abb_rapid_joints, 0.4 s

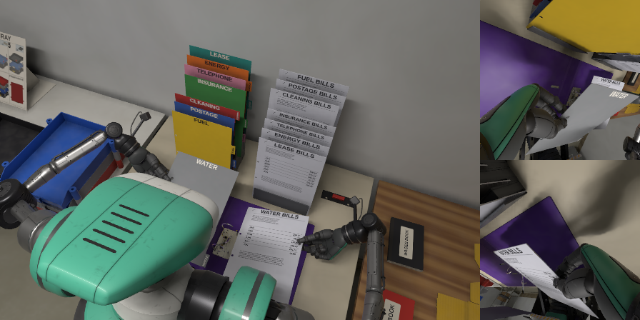R joints 31 60 -22 87 112 -103 83, 405 -269 95, -38 92 -4, -3 -5 -100, 0, tips 14 42 124, 20 53 125, 5 52 124, -11 43 56, -20 37 55. L joints 41 71 -31 110 123 -80 81, 405 173 194, -43 -90 -10, -35 6 93, 0, tips 14 -41 124, 26 -51 125, 2 -51 124, -10 -40 61, -20 -37 56. Torso joints 202. Base. Camera -153 -252 1137, 59 20 -78, 35 -94 2
T_ROB_R: MoveAbsJ [30.6,60.2,-21.8,87.0,111.8,-102.8,82.7], vmax, fine, tool0;
T_ROB_R: g_MoveTo 0.0;
T_ROB_R: Set_thumb [13.7,41.8,123.7];
T_ROB_R: Set_index [19.8,53.1,125.4];
T_ROB_R: Set_middle [4.9,52.1,124.1];
T_ROB_R: Set_ring [-10.5,43.3,56.0];
T_ROB_R: Set_little [-20.0,37.2,55.0];
T_ROB_L: MoveAbsJ [40.8,71.1,-30.8,109.6,122.6,-80.0,80.8], vmax, fine, tool0;
T_ROB_L: g_MoveTo 0.0;
T_ROB_L: Set_thumb [14.2,-41.3,123.9];
T_ROB_L: Set_index [25.8,-51.3,125.1];
T_ROB_L: Set_middle [1.6,-51.3,123.9];
T_ROB_L: Set_ring [-9.6,-39.9,60.5];
T_ROB_L: Set_little [-19.9,-37.4,55.8];
Set_torso [202.5];
Set_base [0.0,0.0,0.0];

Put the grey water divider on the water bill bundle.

T_ROB_R: MoveAbsJ [27.1,59.9,-20.9,89.1,111.5,-97.4,82.6], vmax, fine, tool0;
T_ROB_R: Set_thumb [18.1,71.2,108.6];
T_ROB_R: Set_index [19.5,36.9,118.2];
T_ROB_R: Set_middle [4.5,37.9,116.0];
T_ROB_R: Set_ring [-10.7,43.5,55.5];
T_ROB_R: Set_little [-19.2,37.2,55.2];
T_ROB_L: MoveAbsJ [45.6,62.2,-35.5,114.4,114.1,-76.2,92.3], vmax, fine, tool0;
T_ROB_L: Set_thumb [19.0,-71.7,108.2];
T_ROB_L: Set_index [19.6,-36.3,118.0];
T_ROB_L: Set_middle [5.3,-38.9,116.9];
T_ROB_L: Set_ring [-9.9,-40.2,61.0];
T_ROB_L: Set_little [-19.3,-37.6,56.2];
Set_base [0.0,-0.1,0.0];
